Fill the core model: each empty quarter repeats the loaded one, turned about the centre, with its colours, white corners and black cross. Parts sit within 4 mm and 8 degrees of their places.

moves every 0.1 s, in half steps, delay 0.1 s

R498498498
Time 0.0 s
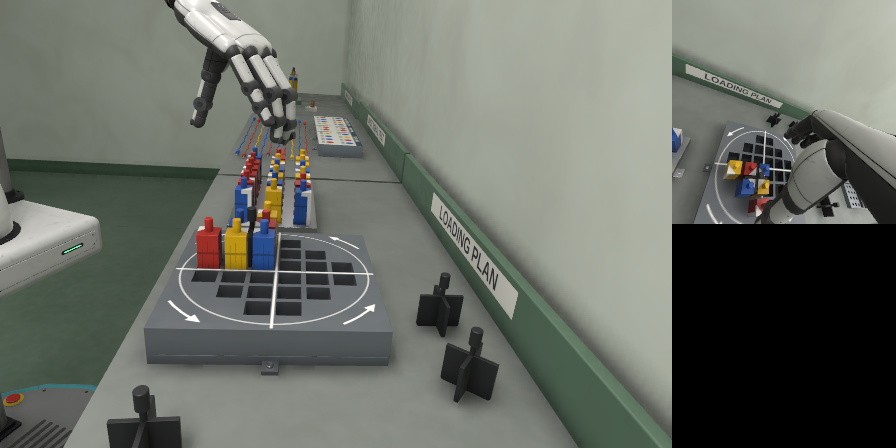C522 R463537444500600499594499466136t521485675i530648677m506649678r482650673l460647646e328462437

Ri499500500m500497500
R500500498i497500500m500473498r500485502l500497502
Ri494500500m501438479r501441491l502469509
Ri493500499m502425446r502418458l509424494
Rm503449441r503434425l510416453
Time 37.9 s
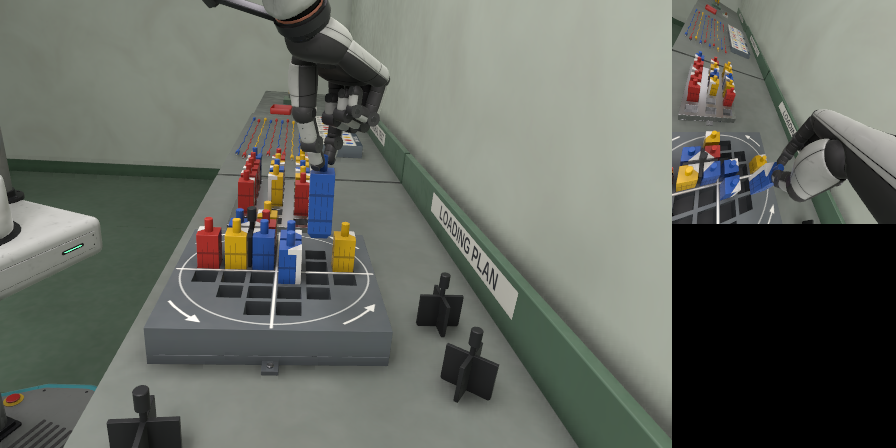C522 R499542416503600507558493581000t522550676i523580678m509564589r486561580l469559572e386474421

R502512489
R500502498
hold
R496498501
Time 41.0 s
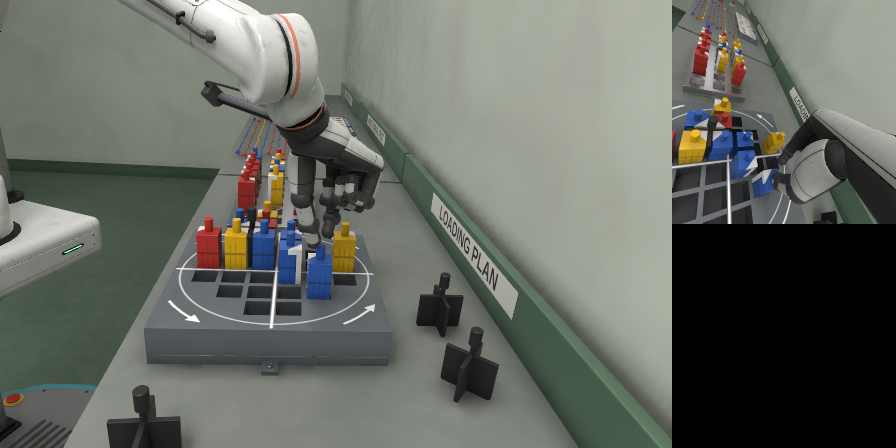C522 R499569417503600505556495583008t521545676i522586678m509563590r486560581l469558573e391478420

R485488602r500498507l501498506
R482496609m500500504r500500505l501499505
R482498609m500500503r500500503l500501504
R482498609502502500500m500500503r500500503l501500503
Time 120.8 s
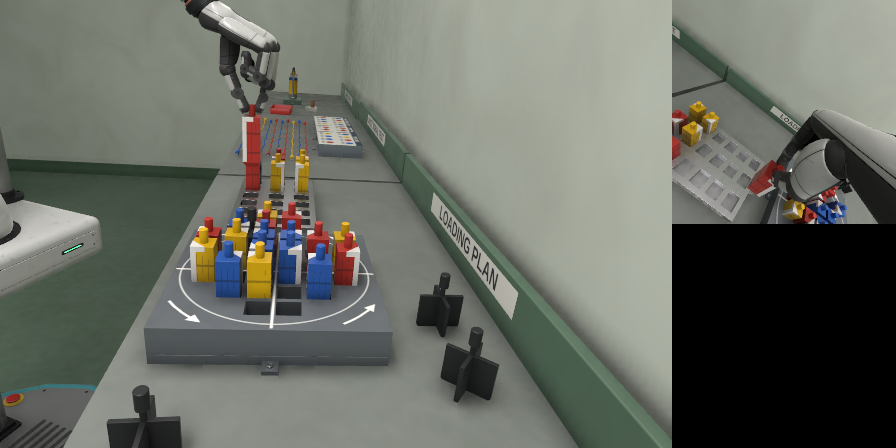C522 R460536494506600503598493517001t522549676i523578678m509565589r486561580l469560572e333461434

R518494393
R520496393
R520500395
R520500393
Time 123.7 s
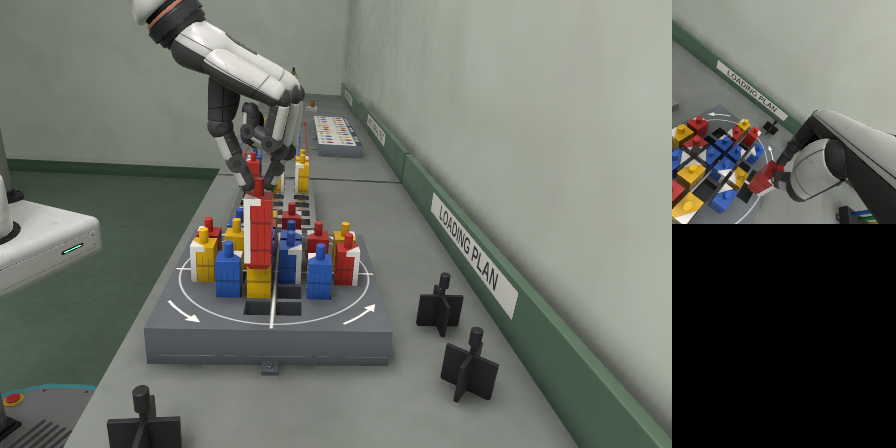C522 R478547399505600503598494518001t522549676i523578678m509565589r486561580l469560572e353462434

R498558500
R496558501
R498552498
R498540498500500500500
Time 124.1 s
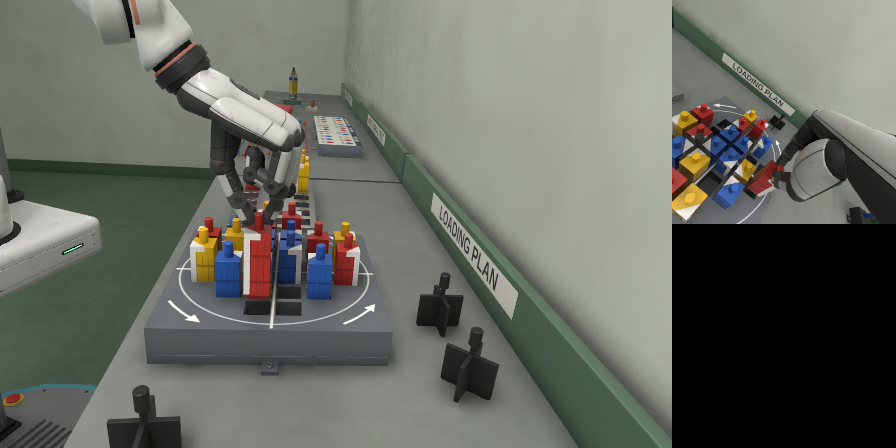C522 R478559399504600503598495520001t522549676i523578678m509565589r486561580l469560572e357462431

R498530500
R498524500
R496526501
R496530501
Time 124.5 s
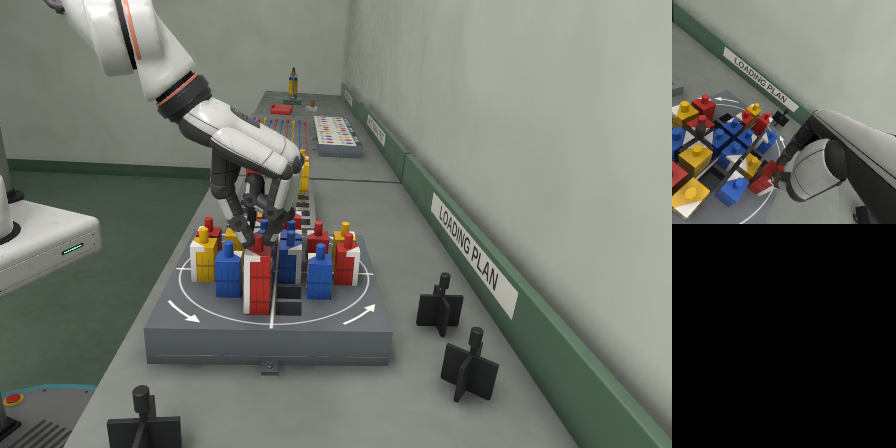C522 R478567399504600503598496520001t522549676i523578678m509565589r486561580l469560572e360463430

R498532500
R498530500
R498524500
R498512500
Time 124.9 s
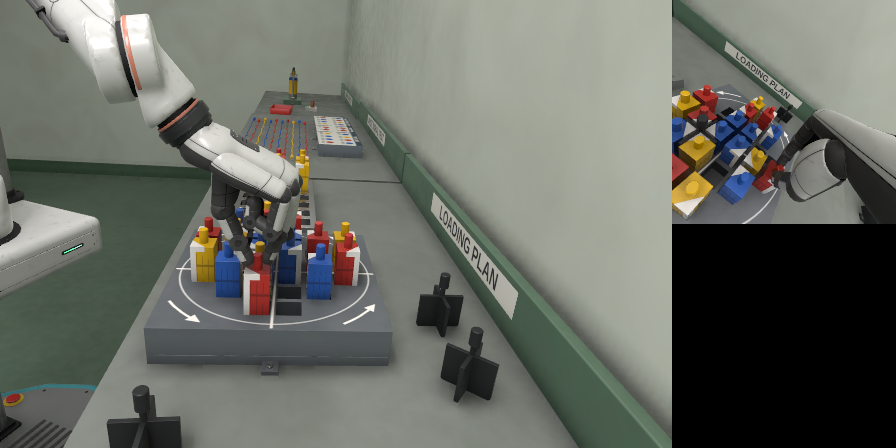C522 R478574399504600503598496520001t522549676i523578678m509565589r486561580l469560572e362464428

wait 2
Rt501512497i502488496
R498502500t501504499i501496499
R498500500t500499500i500501500
R498496500t500499500i500501500
R498484500t500499500i500502500
R499468504t500498500i499502500
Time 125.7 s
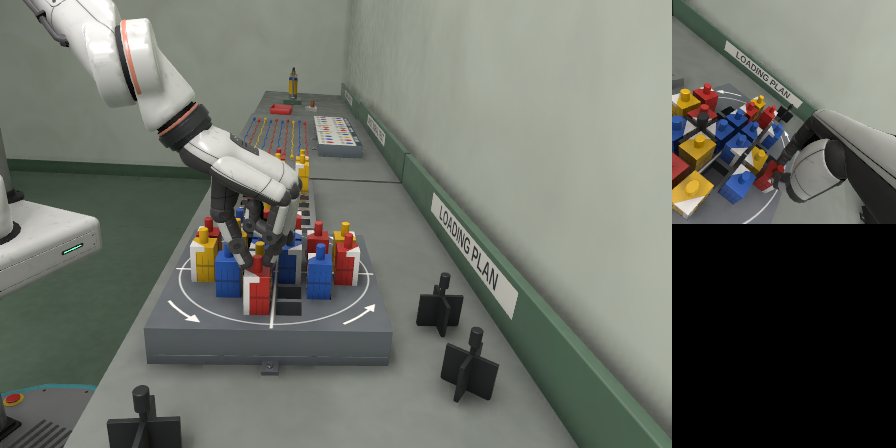C522 R478574399504600503598495520004t522547677i523580679m509565589r486561580l469560572e363464428

R497458529t500495499i499507499m500499502r500499502l500499502
R494462560500498500500t500489500i498513500m500501505r500498506l501496504
R490476585500496500500t500490500i499514500m500499507r500498505l500498504
R489490601500496500500t500495500m499498511r500498509l501498507
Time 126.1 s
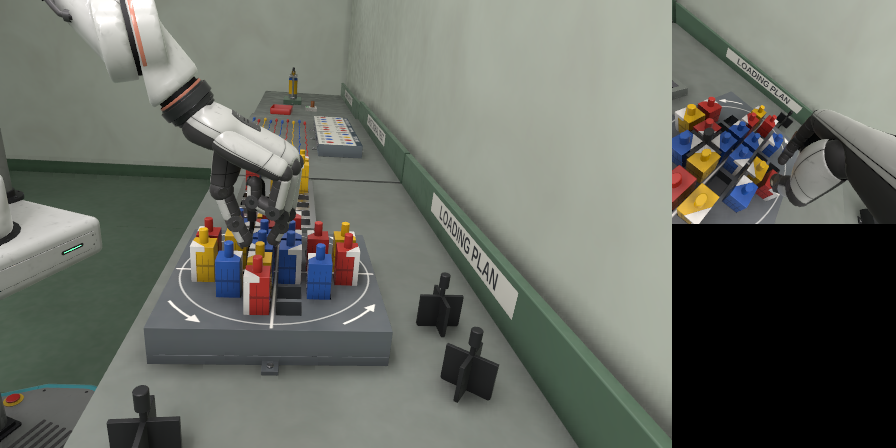C522 R478567406504600503598495520013t521541676i522587678m510564592r486559582l469558574e358463432

R488498608500494500500
R488500608m500500503r500499506l501500502
R490500607502496500500m500500503l501500502
R490498605502494498500r500500502l500500502
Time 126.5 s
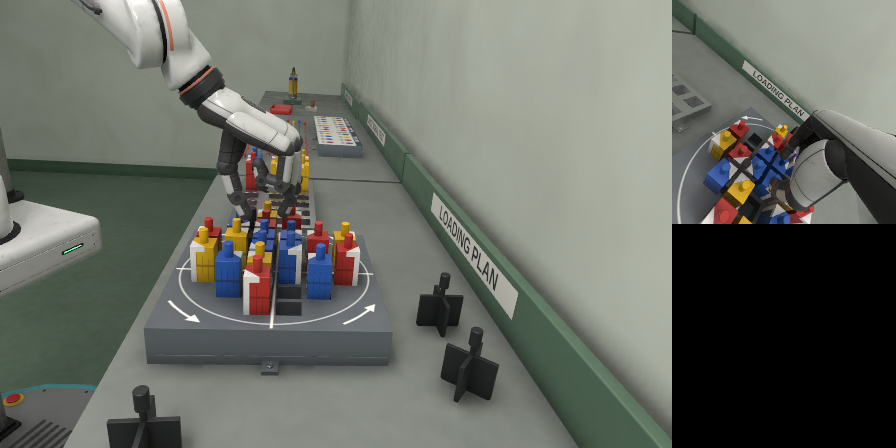C522 R476566429504600503597495523022t521536676i522597678m509562602r486557592l469556581e351461437

R490498607502494498500l500500503
R488498608502494500500m500500502l500500502
R490498607502494500500
R490498605l501499501
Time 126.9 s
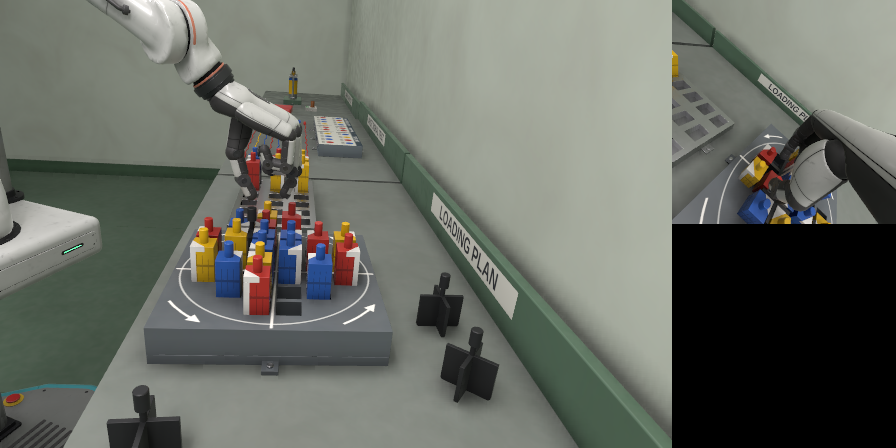C522 R474566453505600503596495527022t521536676i522597678m509562604r486557593l469556584e347461439

R490498605502496500500
R490498605502494500500
R490498607502494500500
R490498607502494498500
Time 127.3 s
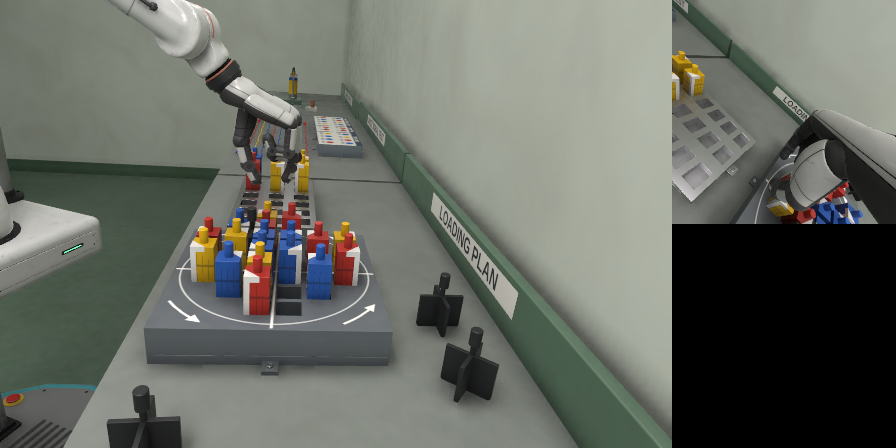C522 R472566476505600502595495531022t521536676i522597678m509562605r486557594l470555585e347461440

R490498607
R490498607502496500500
R490498607502494500500
R490498607504494499500
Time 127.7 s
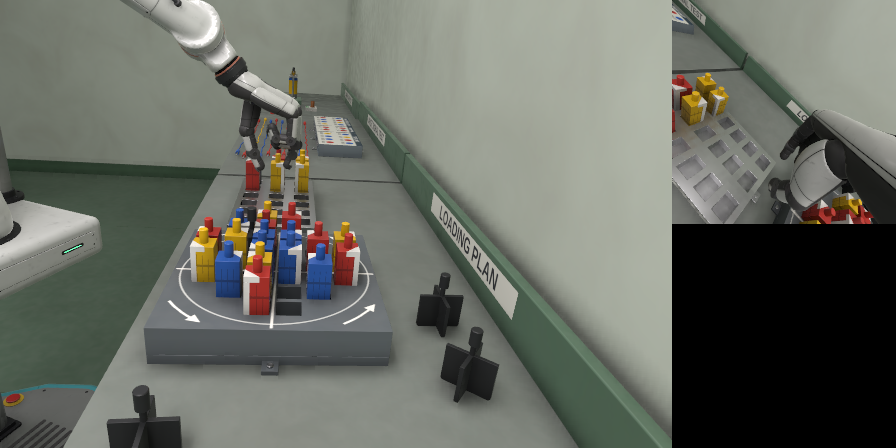C522 R471566500505600502594494534022t521536676i522597678m509562605r486557594l470555585e352462443

R490498605504496499500
R490500605502496500500
R490500605502494500500
R490500605
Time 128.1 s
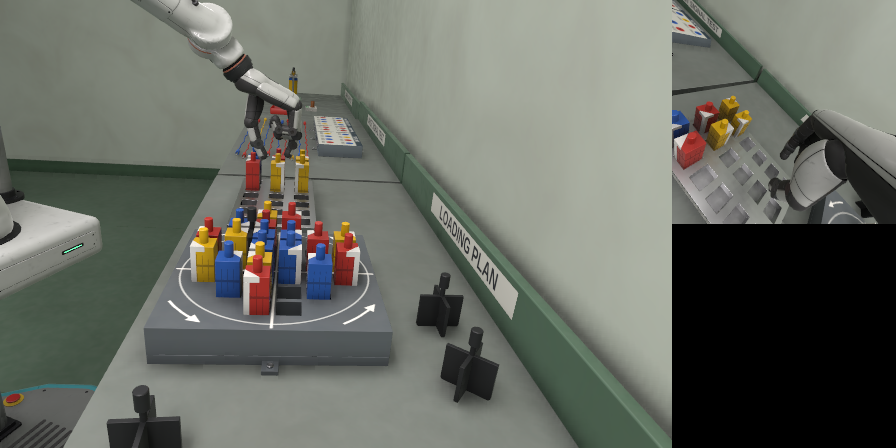C522 R469566524505600503593494537022t521536676i522597678m509562605r486557594l470555585e359463451

R490498605502496498500
R491500601502494498500
R491506589
R493512574
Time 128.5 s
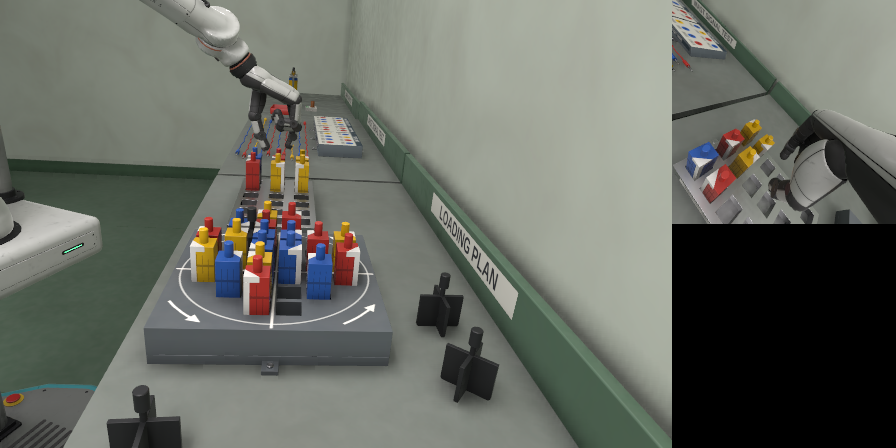C522 R467566548506600502591494541022t521536676i522597678m509562605r486557594l470555585e366467461

R495516552502498500500
R497518529
R499512508
R500502500
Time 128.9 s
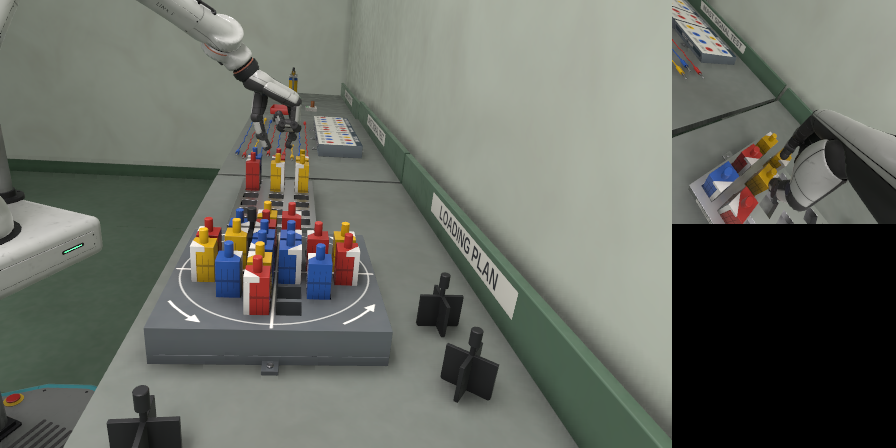C522 R466570560506600502591494542022t521536676i522597678m509562605r486557594l470555585e370471469

hold
R500498498502500500500
hold
hold
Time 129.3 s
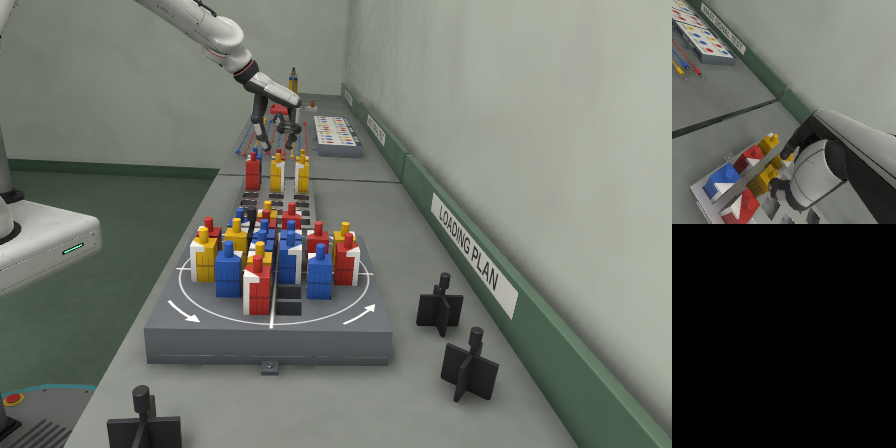C522 R467571561506600504591493542022t521536676i522597678m509562605r486557594l470555585e370471469

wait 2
R499498496
hold
R499498496
hold
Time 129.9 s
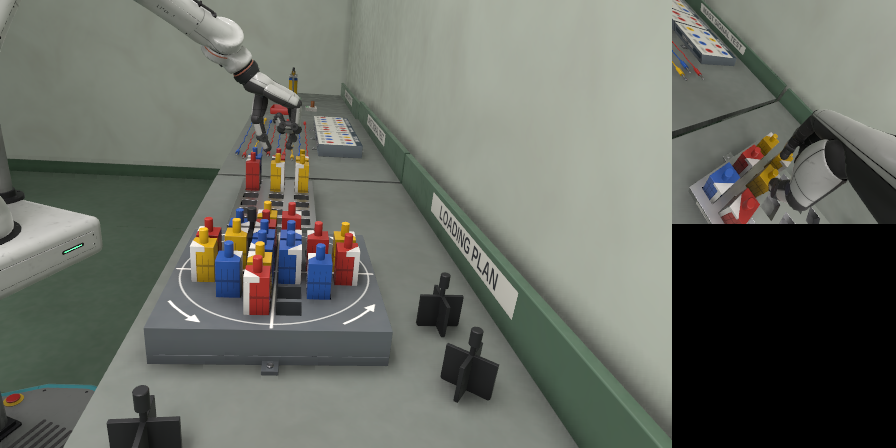C522 R467571561506600504591493542022t521536676i522597678m509562605r486557594l470555585e370471469

hold
hold
R497504496t500504501i500494500
R497510496
R497514496t500504500i500494500
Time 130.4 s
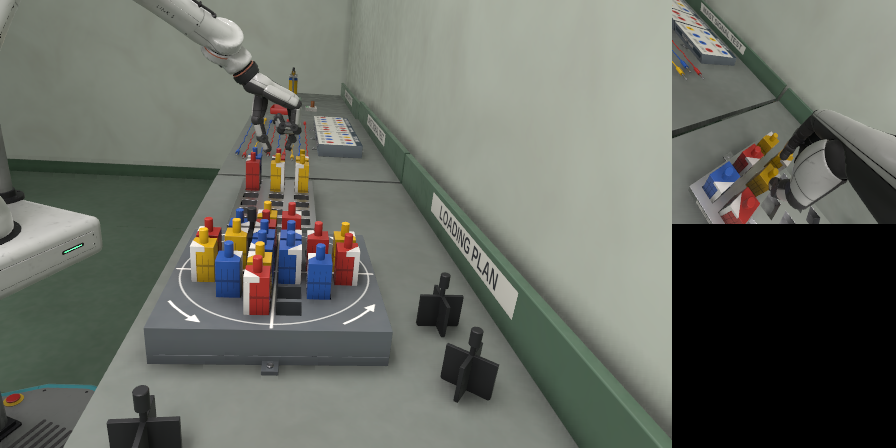C522 R467571560506600504591493542018t521538677i522594678m509562605r486557594l470555585e370471468

R500516498t500506500i500493500
R500516498i500494500
R500514498t500505500i501493500
R498510498t500505500i501493500
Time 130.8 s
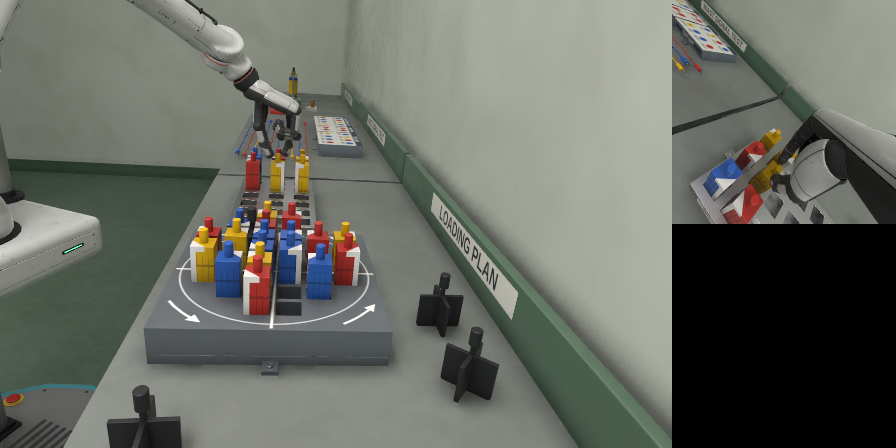C522 R467575560506600504591493542008t522544677i522586679m509562605r486557594l470555585e371471469

R498506498t500505500i501493500
Rt500505500i501493500
Rt500503499i501495499
R500500498t501509497i502490496m500500497r500501497l500501498
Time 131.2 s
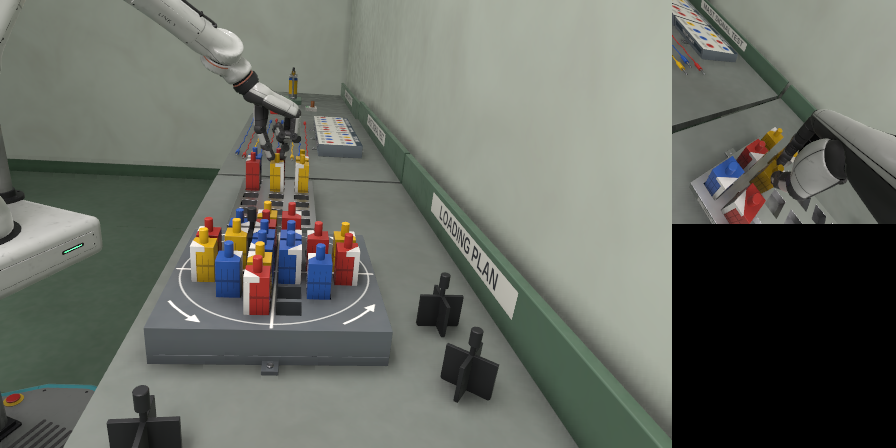C522 R466577560506600504591493542001t521548677i523580680m509562605r486557594l470555585e371471470

Rt501516495i502485494m500499495r500500496l501500496
Rt501517494i502484493r500500496l501501496
Rt502517495i503482494m500500495r500500496l501501496
R498496498t502517495m500500495r500500496l501501496
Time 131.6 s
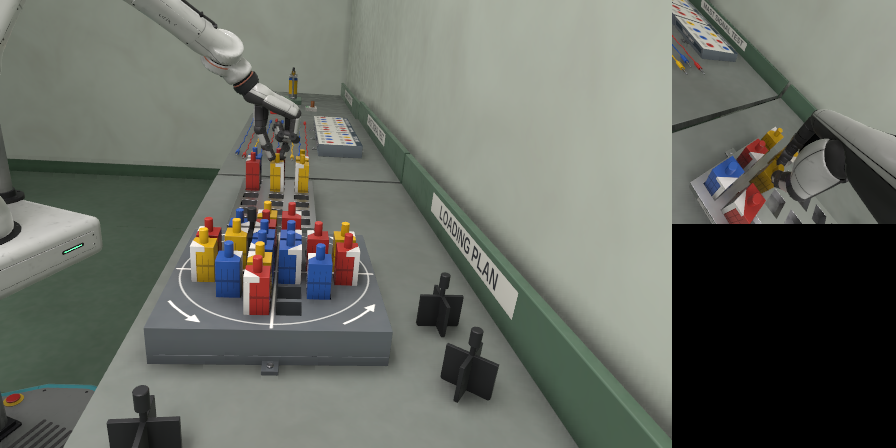C522 R467577560506600504591493542000t521549676i523579678m509561601r486557589l470556580e371472470

R498482498m500500496r500501496l500501497
R500466498m500500496r499501496l500501497
R500446498m500500496r499501496l500501497
R499432496m500500496r499501496l500501497
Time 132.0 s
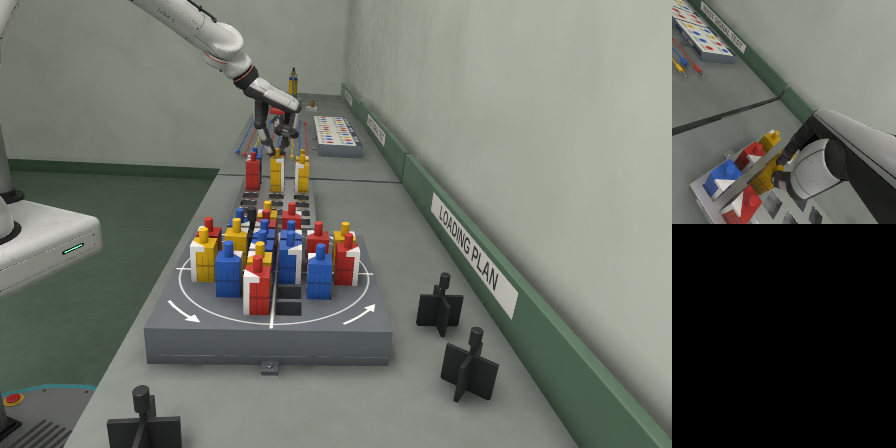C522 R467574560506600504591493542000t521549677i524578679m509561595r486558585l470558576e370471469

R502418486m500501496l500501497
R505410471
R507416448m500502498r500502499l500501499
R510424431
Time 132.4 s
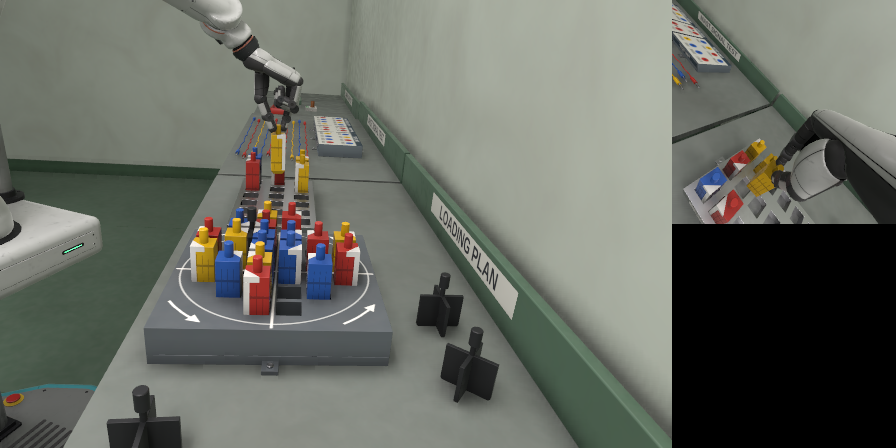C522 R467555555506600504591493542000t521549677i524578679m509563590r486559581l469559573e366468463

R512436419
R513446412t503517495r500502499
R515456408
R516462404
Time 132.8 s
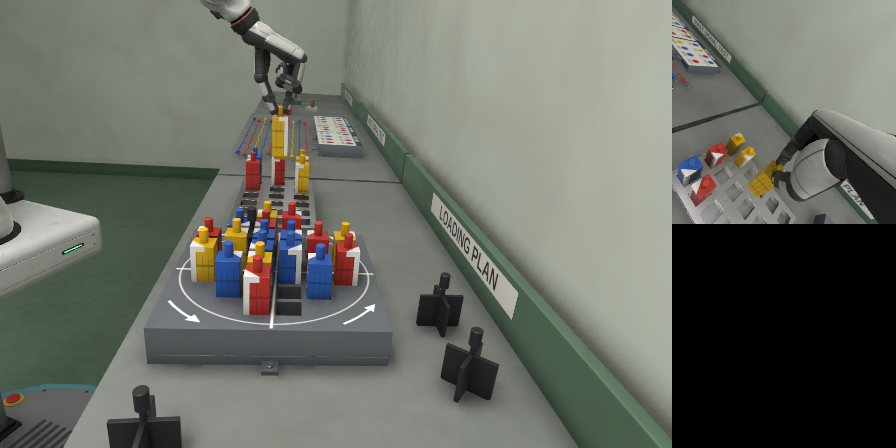C522 R470541538506600504590492542001t521549677i524578679m509564589r486561580l469560572e359464453

R516468402
R515472400
R517476398
R517482398
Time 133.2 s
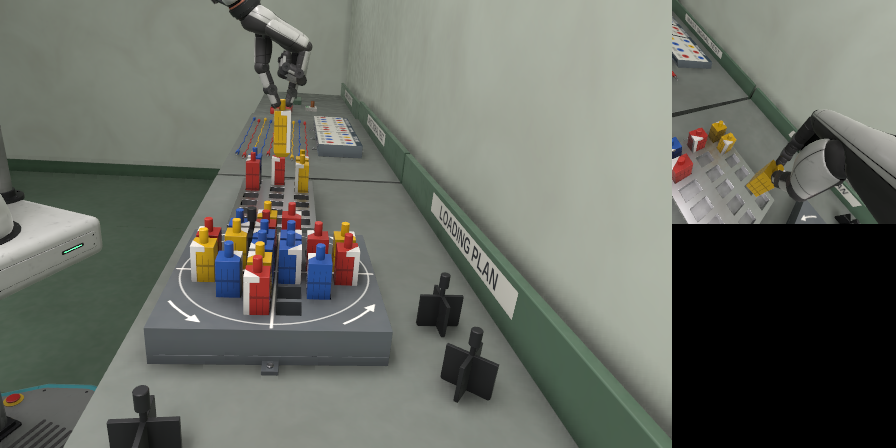C522 R474535516506600504590492542001t521549677i524578679m509564589r486561579l469560572e353462445

R517486398
R517490398
R517494398
R517494398498502500500
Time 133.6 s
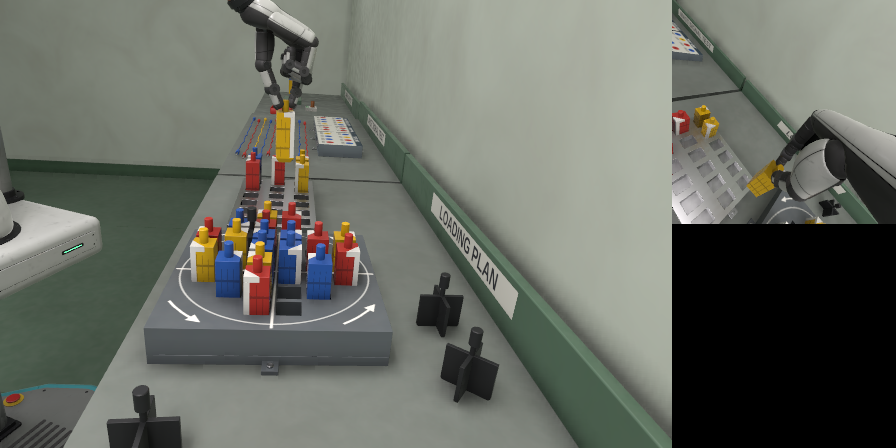C522 R478533494506600504590493542001t521549677i524578679m509564589r486561579l469560572e348461441

R515498398
R514498396t504517495
R514498396
R516498396
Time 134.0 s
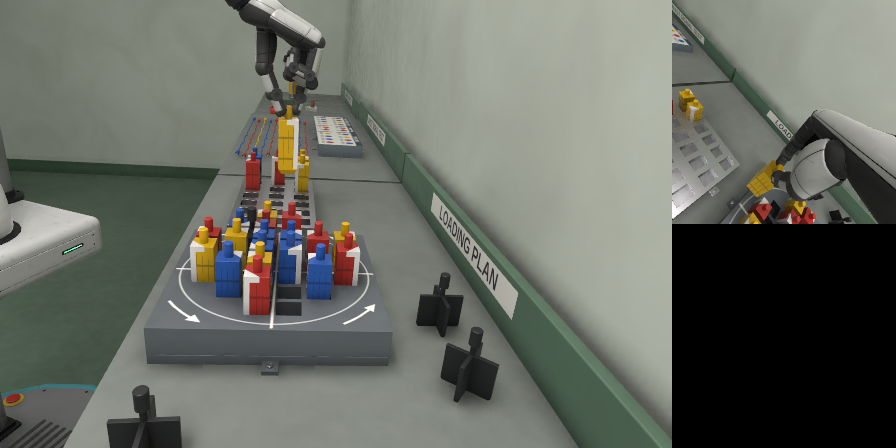C522 R481533474506600504591493541001t522549677i524578679m509564589r486561579l469560572e347461439

R516506402
R515518408
R510536431
R506550454
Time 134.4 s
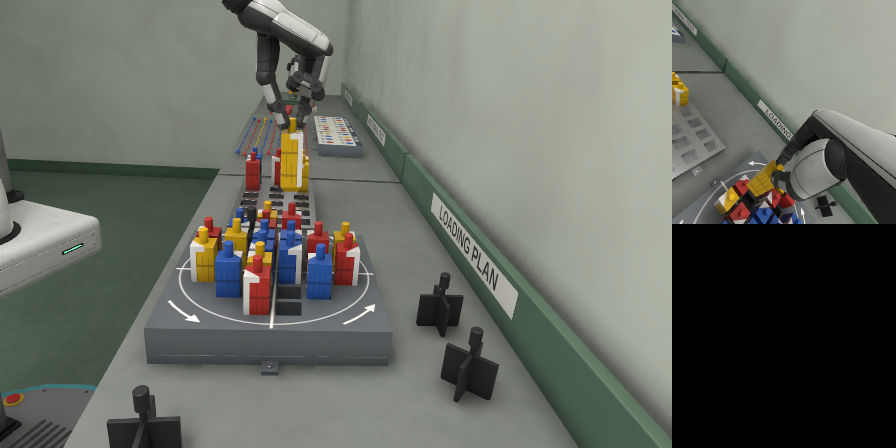C522 R485535450506600504591493541001t522549677i524578679m509564589r486561579l469560572e350461438

R500548478
R499534492
R498516498
hold
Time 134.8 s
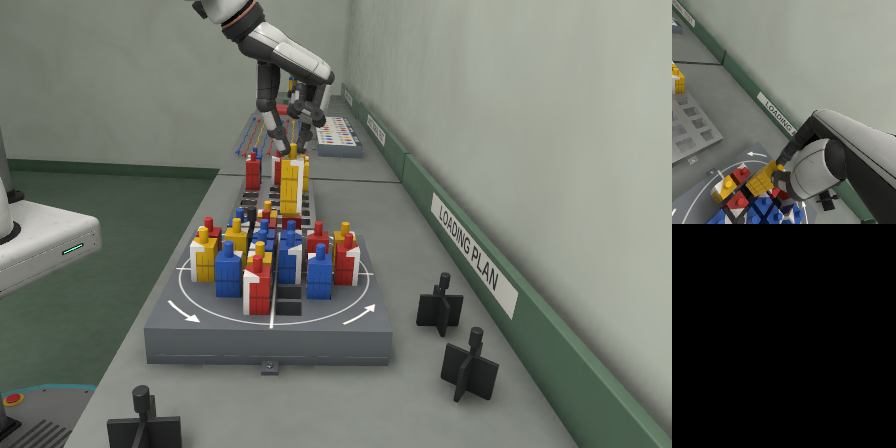C522 R485545446506600504591493541001t522549677i524578679m509564589r486561579l469560572e353462438

hold
hold
hold
hold
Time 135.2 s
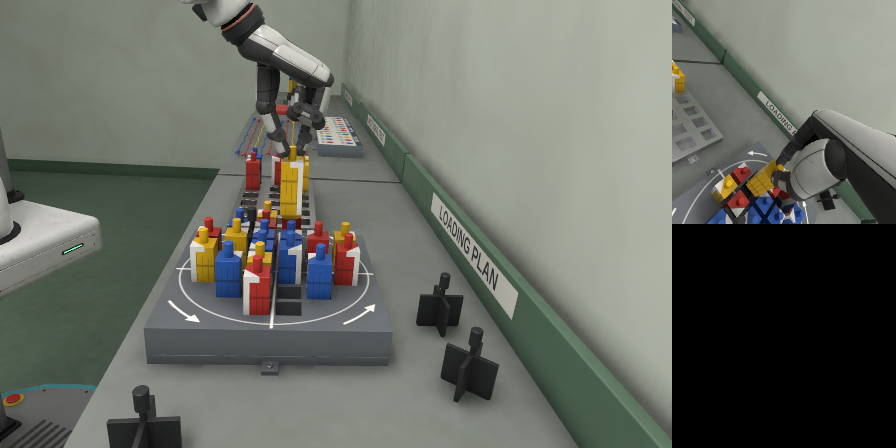C522 R485545446506600503591493541001t522549677i524578679m509564589r486561579l469560572e353462438

hold
hold
R498498500
hold
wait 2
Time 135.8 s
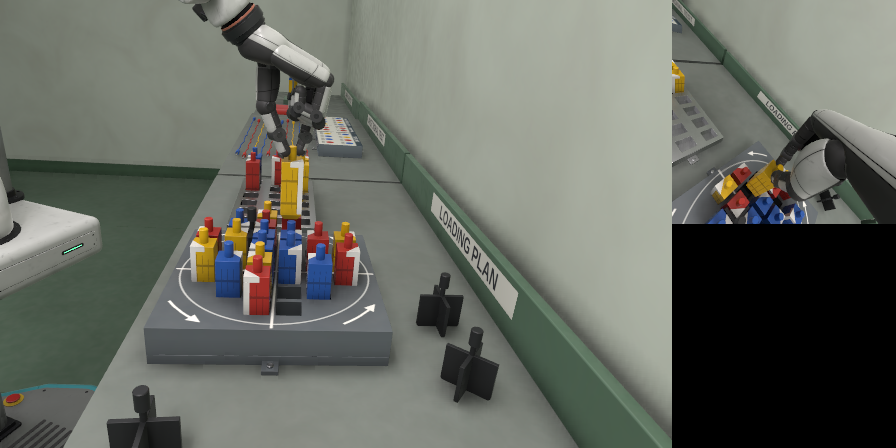C522 R485545446506600503591493541001t522549677i524578679m509564589r486561579l469560572e353462438

R500512498502506500500
R503528495500512500500
R501546496t505517495
R498558498500502498500
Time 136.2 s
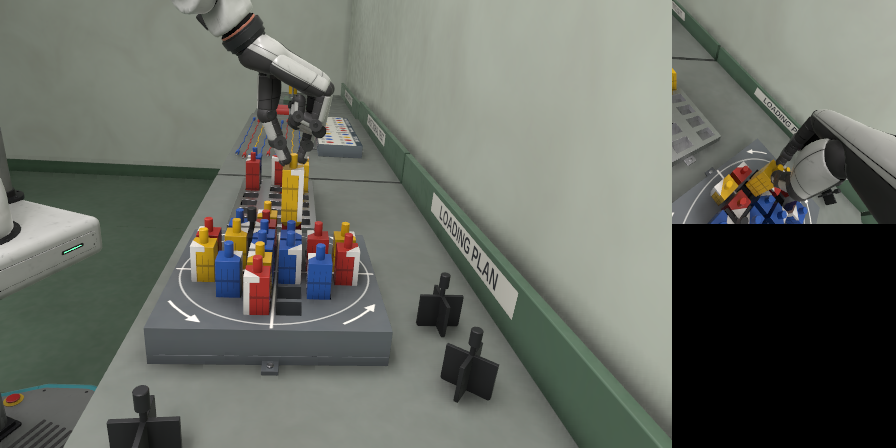C522 R486548446506600503593494537001t522549677i524578679m509564589r486561579l469560572e354462438

R496560501
R498550498
R498538498t500517495
R498530498
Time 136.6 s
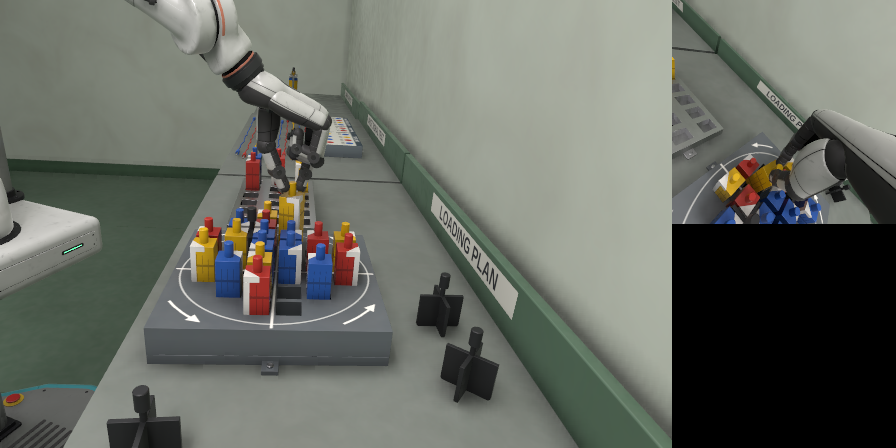C522 R486562446506600503593493536001t526549677i524578679m509564589r486561579l469560572e357462437

R498524500
R498524498
R496536499
R498540498
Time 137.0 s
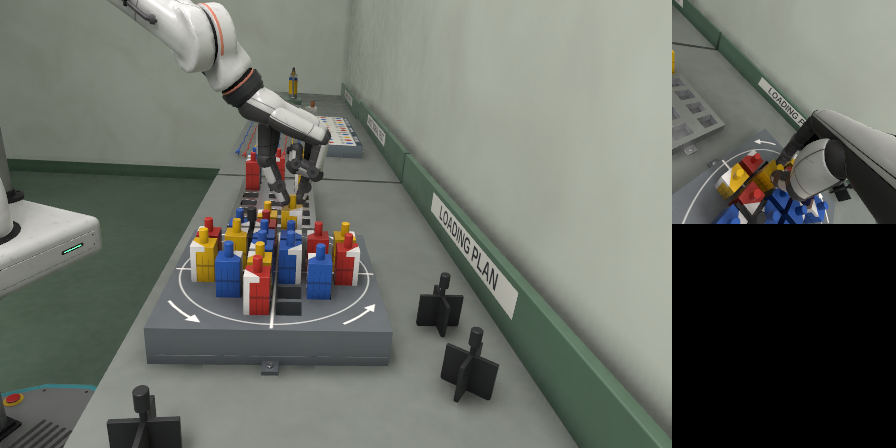C522 R486568446506600503593493536001t523549677i524578679m509564589r486561579l469560572e359463437

R498530500
R496522499
R496512499
hold
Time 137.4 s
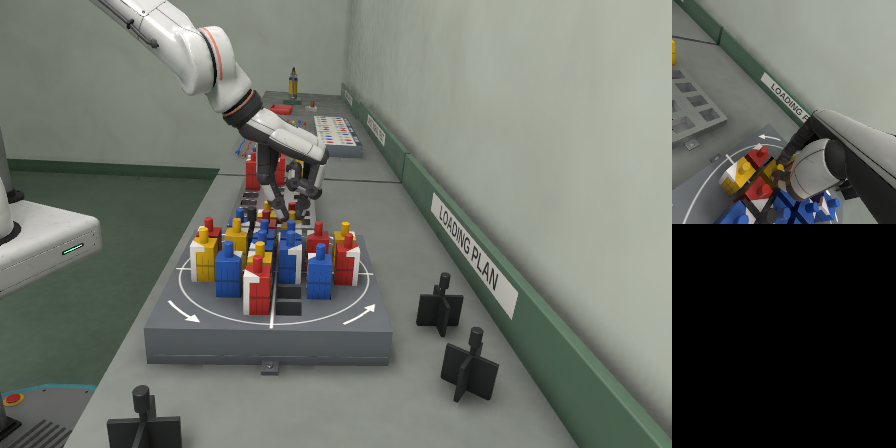C522 R486575446506600503593493536001t523549677i524579679m509564589r486561579l469560572e363463437

hold
Rt502508498i501491497
R498500498t500499500i500499500
Ri500501500
R498496500t500499500i500501500
R498482500t500498500i500502500
R499464504t500497500i500502500
R497458529t500492500i499510499m500498504r500497504l501497503
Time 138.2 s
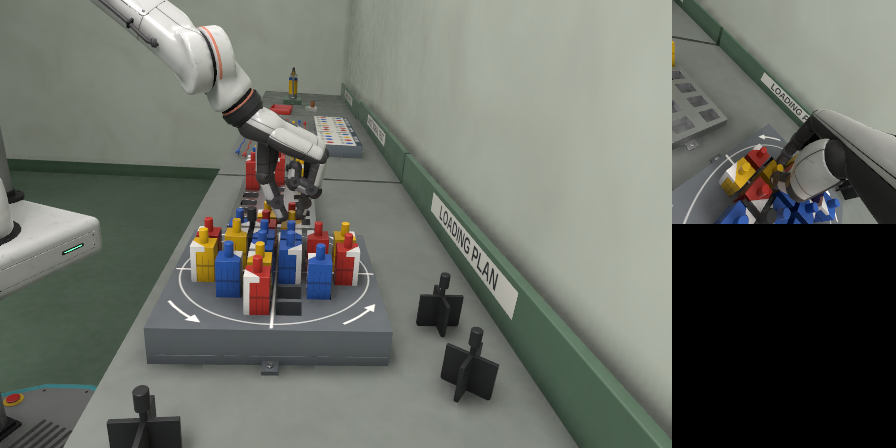C522 R486573446506600503593493536004t522547677i524581679m509564589r486561579l469560572e362463437

R496462560t500488500i498515499m500496506r500498504l500498504
R495476586t499491500m500499510r500497509l501497508
R495492602500498500500t499497500m500500506r500499506l500499505
R494500609t499501500i499501500m500500504l501500503
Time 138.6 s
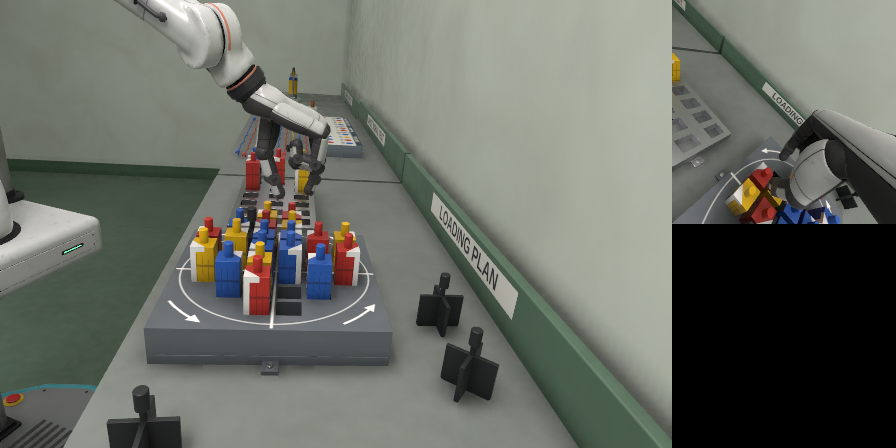C522 R486566458506600503593493536021t522535677i522595678m509561596r486558585l469557577e358462439

R495498611m500500503r500500503l501500502
R492498609502498500500m500500503l501500502
R494498607m500500503r500500503l500500502
R494496607502498500500m499500503r500500503l500500502
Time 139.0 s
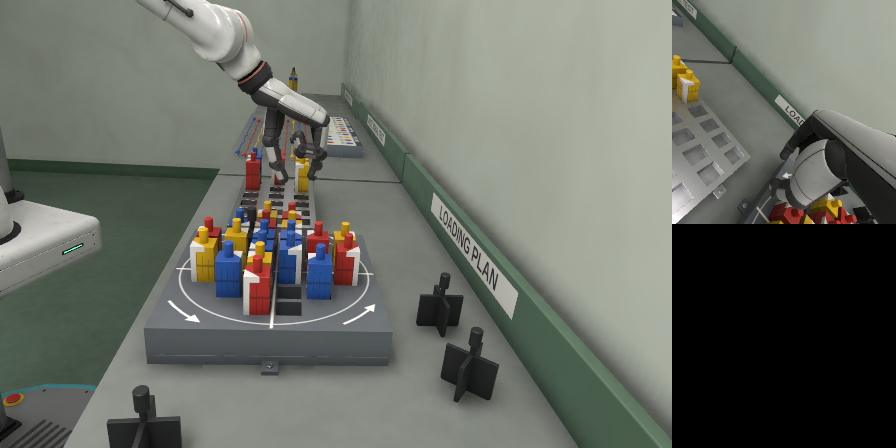C522 R485566482506600502592493538021t521536677i522597678m509561601r486558591l470556582e360463443

R494498609m499501503
R494498609502498500500r500499501l501499502
R494498607
R494498607502498500500
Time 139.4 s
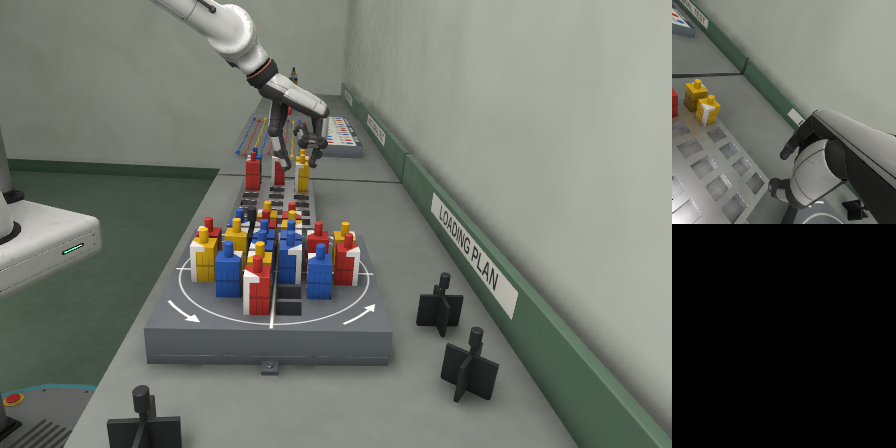C522 R485566506506600502592494539021t521536677i522597678m509561605r486557593l470556584e365464449

R494498609
R494498609502498500500
R494498607
R496498606504498499500
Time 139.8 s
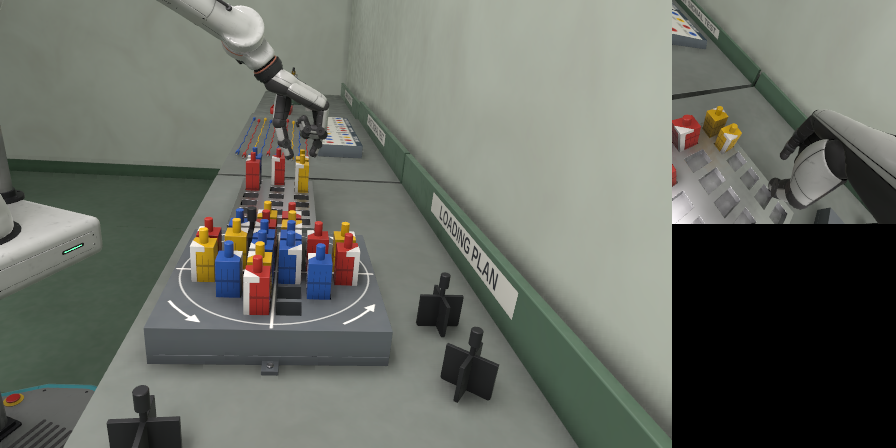C522 R484566531505600502591494540021t521536677i522597678m509561605r486557594l470555585e371468458

R496500604
R496506592502498500500
R495512578
R497516553502498498500
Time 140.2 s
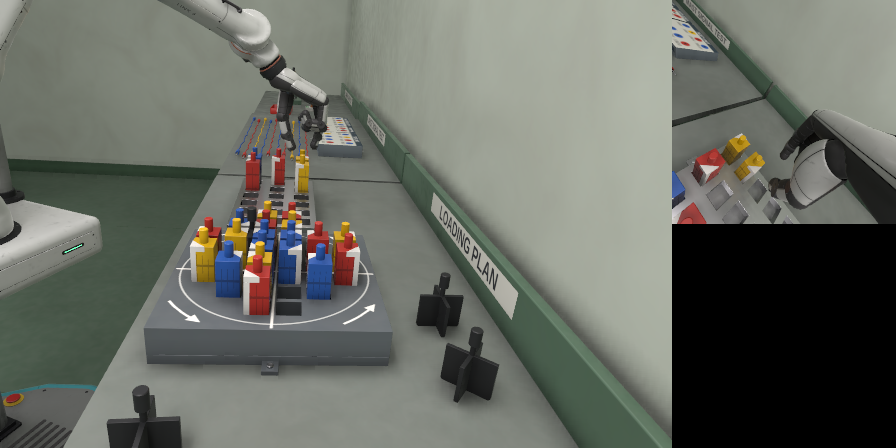C522 R483567553505600503591494541021t521536677i522597678m509561605r486557594l470555585e377473469

R497518529
R498510511
hold
hold
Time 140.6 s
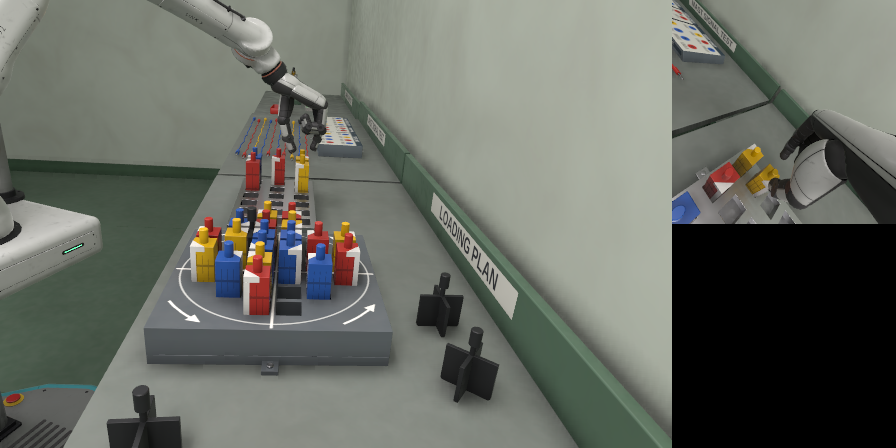C522 R483571562506600503591494542021t521536677i522597678m509561605r486557594l470555585e379477474

R499498496
Ri500499500
hold
R500502498t500506500i500494500
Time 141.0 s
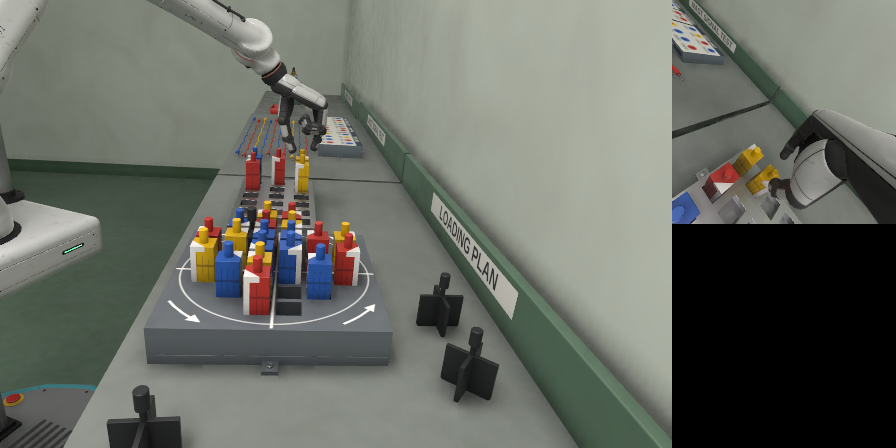C522 R483571562506600503591493542021t521536677i522597678m509561605r486557594l470555585e379477473

R499508496
R499512496t500506500i500493500
R497512496502500500500t500505500i501493500
R497514496t500505500i501493500m499500501
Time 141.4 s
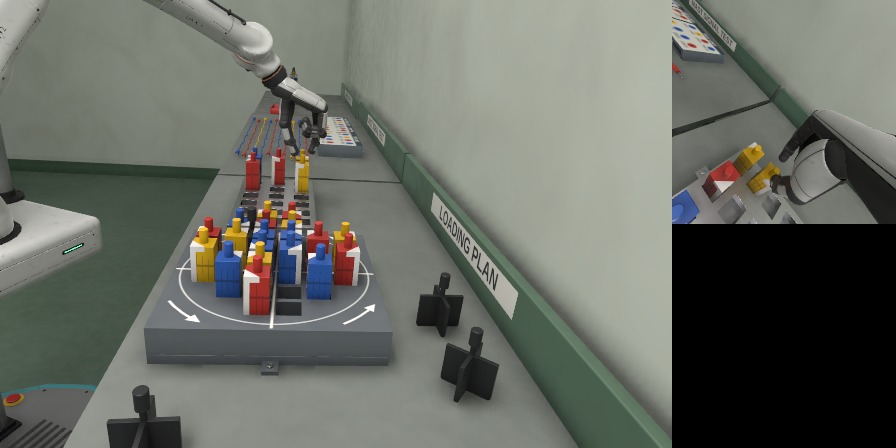C522 R483573561506600504591493542011t521543677i522590679m509561605r486557594l470555585e380477474

R498516498t500505500i501493500
R500514498t500506500i501493500
R498510498t500506500i501493500
R498504498t500501499i500497499
